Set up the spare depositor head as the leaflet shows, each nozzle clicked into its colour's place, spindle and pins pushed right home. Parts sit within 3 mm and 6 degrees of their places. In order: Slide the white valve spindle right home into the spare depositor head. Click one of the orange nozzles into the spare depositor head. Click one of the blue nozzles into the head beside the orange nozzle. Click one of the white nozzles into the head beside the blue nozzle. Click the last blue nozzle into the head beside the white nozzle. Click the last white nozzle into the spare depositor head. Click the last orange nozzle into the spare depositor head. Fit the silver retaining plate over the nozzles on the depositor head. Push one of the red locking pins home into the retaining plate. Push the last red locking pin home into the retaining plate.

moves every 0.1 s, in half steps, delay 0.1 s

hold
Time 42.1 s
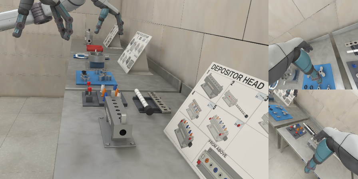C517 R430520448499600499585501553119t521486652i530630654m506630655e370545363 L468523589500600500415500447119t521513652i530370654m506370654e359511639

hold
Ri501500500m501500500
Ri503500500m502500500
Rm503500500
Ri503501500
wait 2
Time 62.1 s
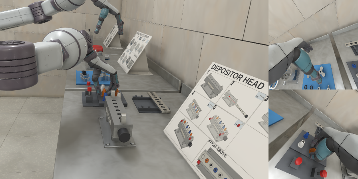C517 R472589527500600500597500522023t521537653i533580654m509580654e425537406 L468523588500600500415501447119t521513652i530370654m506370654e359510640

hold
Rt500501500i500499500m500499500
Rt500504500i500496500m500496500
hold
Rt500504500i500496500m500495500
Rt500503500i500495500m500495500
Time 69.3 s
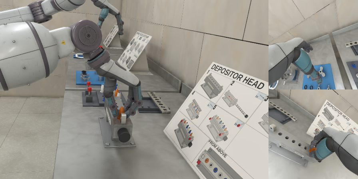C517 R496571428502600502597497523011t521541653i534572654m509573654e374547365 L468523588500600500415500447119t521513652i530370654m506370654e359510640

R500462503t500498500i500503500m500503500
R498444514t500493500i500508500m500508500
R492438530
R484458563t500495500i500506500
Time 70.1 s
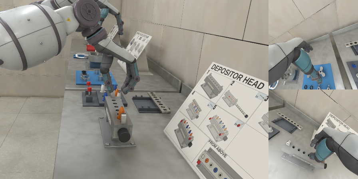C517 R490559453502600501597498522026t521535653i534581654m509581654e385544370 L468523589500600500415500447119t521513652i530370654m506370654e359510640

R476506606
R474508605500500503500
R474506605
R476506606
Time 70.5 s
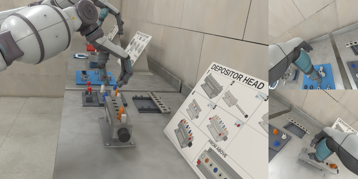C517 R484560475501600501597498522026t521535653i534581654m509581654e396540377 L468523588500600500415500447119t521513652i530370654m506370654e359510640

R476506606
R476506606500500500500e562480549
R474508605498500501500e564484555
R477520598e559484554
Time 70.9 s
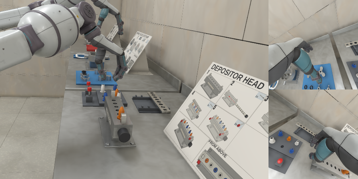C517 R479562498501600500598499522026t521535653i534581654m509581654e409536388 L468523589500600500415500447119t521513652i530370654m506370654e359510640

R480530588e551490550
R486550562
R493562535
R498554514
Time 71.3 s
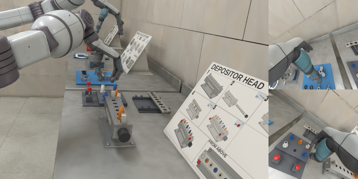C517 R475572512501600500598499522026t521535653i534581654m509581654e417535396 L468523589500600500415500447119t521513652i530370654m506370654e359510640

R500538503
R499518498
R499504498500500500500
hold
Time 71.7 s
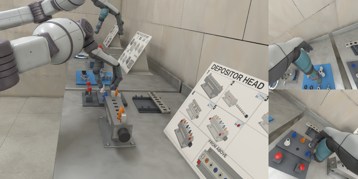C517 R475577512501600500598499522026t521535653i534581654m509581654e417536395 L468523589500600500415501447119t521513652i530370654m506370654e359510640

hold
R501514502t500501500i500499500m500499500
R500530500t500502500
R500544500t501508499i499497500m500496499
R502550499t500499500i500501500m501500500
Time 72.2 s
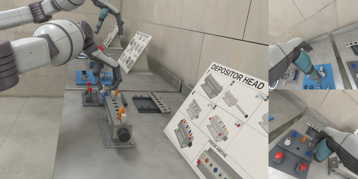C517 R475581512501600500598499522024t521536653i534580654m509580654e416537395 L468523589500600500415501447119t521513652i530370654m506370654e359510640

R500544500501500502500t500506499i499497499m500497499
R500530500t499497501i500501501m500501501
R500516500i500500501
hold
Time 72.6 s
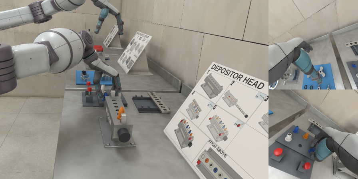C517 R475589512500600500598500522020t521539653i533579655m509579654e416538395 L468523589500600500415501447119t521513652i530370654m506370654e359510640

hold
hold
Rt500504500i500495500m500496500
Rt500505500i500493500m500494500
Rt500505500
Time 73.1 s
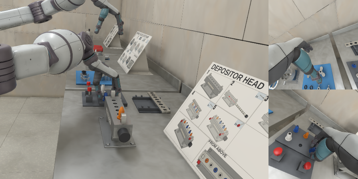C517 R475589512500600500598500522019t521538653i533578655m509578655e416538395 L468523589500600500415501447119t521513652i530370654m506370654e359510640

Rt500505500i500493500m500494500
Rt500505500i500493500m500494500
Rt501500500i500497500m500494500
Rt501504499i500497499m500498499
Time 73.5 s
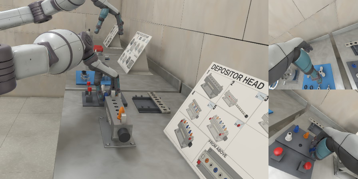C517 R475589512500600500598500522009t521541654i534571656m509572656e416538395 L468523589500600500415501447119t521513652i530370654m506370654e359510640

Rt501510497i499496498m500497498
Rt501516495i499494497m499496497
Ri498493497m499495497
R500494500t501515496i498492497m499493497
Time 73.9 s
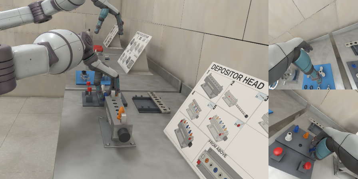C517 R475589512500600500598500522007t521543653i534570655m509571655e416538395 L468523589500600500415500447119t521513652i530370654m506370654e359510640

R500486500
R500474500t502514496
R500462500e502498506
R502444499e502496503
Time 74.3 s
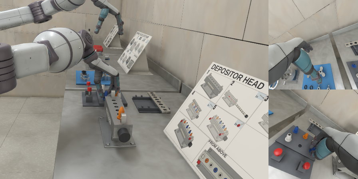C517 R475585512500600500598500522007t521543653i534571655m509571655e416537395 L468523589500600500415500447119t521513652i530370654m506370654e359510640

R501428494
R503414480
R508414460
R514428438
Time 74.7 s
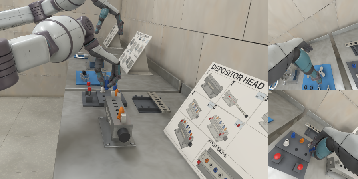C517 R476569510500600500598500522007t521543653i534571655m509571655e415534393 L468523589500600500415500447119t521513652i530370654m506370654e359510640

R520450419
R524474406
R525490401
R525496398
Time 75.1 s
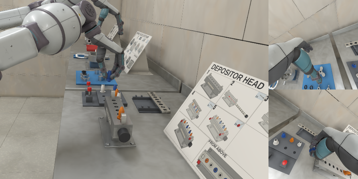C517 R480560492500600501598500522007t521543653i534571655m509571655e404536383 L468523588501600500415501447119t521513652i530370654m506370654e359510640

R524496399
R524496399
R525498401
R525498401
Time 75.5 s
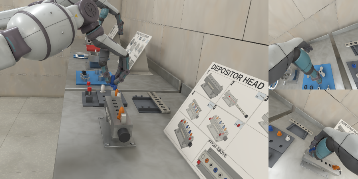C517 R486559470500600501598500522007t521543653i534571655m509571655e393541375 L468523589501600500415501447119t521513652i530370654m506370654e359510640

R525498401497500500500e456512473 Le499500498
R524498399
R524498399
R523506412
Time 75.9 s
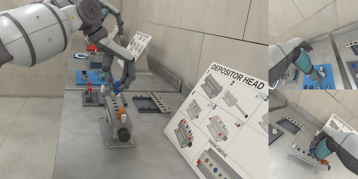C517 R491559448500600500597500522007t521543653i534571655m509571655e385544370 L468523589501600500415501447119t521513652i530370654m506370654e359510640

R516528434
R509540461
R504536485
R502524499
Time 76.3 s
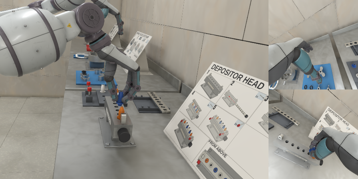C517 R494565436500600500597500522007t521543653i534571655m509571655e380546367 L468523588501600500415501447119t521513652i530370654m506370654e359510640

hold
hold
R499500498
hold
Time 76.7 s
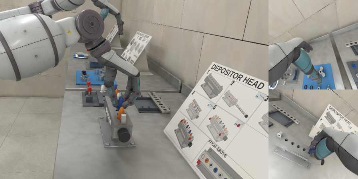C517 R494567436500600500598500522007t521543653i534571655m509571655e379546367 L468523589500600500415501447119t521513652i530370654m506370654e359510640

hold
R498506501503500498500t501516495i498490497m500492496
R498512501502500496500t502520493i498488496m500490495
R499516498502500496500
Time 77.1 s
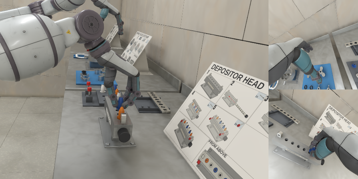C517 R494568436501600501598499522007t521543653i534570655m509571655e378547366 L468523589500600500415500447119t521513652i530370654m506370654e359510640

R500516500t502521493
R500516500
R500518500e495494496
R500524500
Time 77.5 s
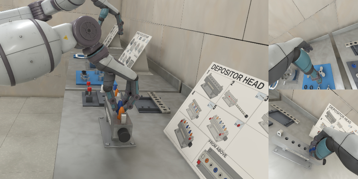C517 R494570436502600501597497522006t521544653i534570655m509571654e376547366 L468523588501600500415501447119t521513652i530370654m506370654e359510640

R500530500
R502534499
R502538499
R500532500
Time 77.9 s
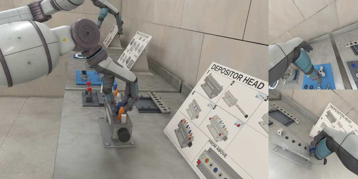C517 R494572436503600501597496522006t521544653i534569655m509571654e376547365 L468523589501600500415501447119t521513652i530370654m506370654e359510640

hold
hold
R503522500
R503512500
